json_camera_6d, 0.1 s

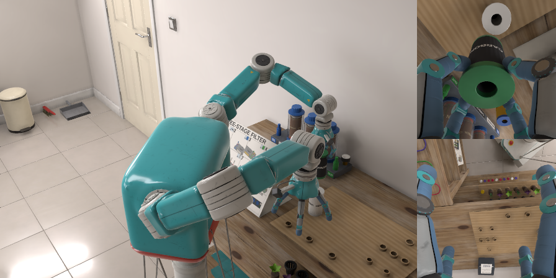R 251 200 1237, 4 85 52, 25 -51 82, 126, tips 0 -73 123, 72 0 123, 0 72 123, -72 0 123. L 439 59 1797, 6 85 52, -62 44 -65, 50, tips 0 32 122, 32 0 123, 0 -31 122, -31 0 122. Base. Camera 1259, -5 -85 -52
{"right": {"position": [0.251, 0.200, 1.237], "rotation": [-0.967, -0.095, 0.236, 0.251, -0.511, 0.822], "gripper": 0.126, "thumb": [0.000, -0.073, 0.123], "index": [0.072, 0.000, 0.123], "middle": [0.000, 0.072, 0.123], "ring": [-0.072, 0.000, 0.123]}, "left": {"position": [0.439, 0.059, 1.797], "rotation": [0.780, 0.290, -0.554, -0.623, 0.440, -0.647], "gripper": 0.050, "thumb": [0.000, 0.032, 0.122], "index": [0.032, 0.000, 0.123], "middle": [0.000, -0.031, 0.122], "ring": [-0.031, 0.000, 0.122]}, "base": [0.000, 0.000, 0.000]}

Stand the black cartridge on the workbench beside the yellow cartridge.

{"right": {"position": [0.250, 0.200, 1.237], "rotation": [-0.967, -0.093, 0.237, 0.251, -0.511, 0.822], "gripper": 0.126, "thumb": [0.000, -0.073, 0.123], "index": [0.072, 0.000, 0.123], "middle": [0.000, 0.072, 0.123], "ring": [-0.072, 0.000, 0.123]}, "left": {"position": [0.422, 0.028, 1.839], "rotation": [0.784, 0.292, -0.548, -0.619, 0.439, -0.651], "gripper": 0.034, "thumb": [0.000, 0.010, 0.113], "index": [0.000, 0.000, 0.108], "middle": [0.000, -0.001, 0.108], "ring": [-0.001, 0.000, 0.108]}, "base": [0.000, 0.000, 0.000]}
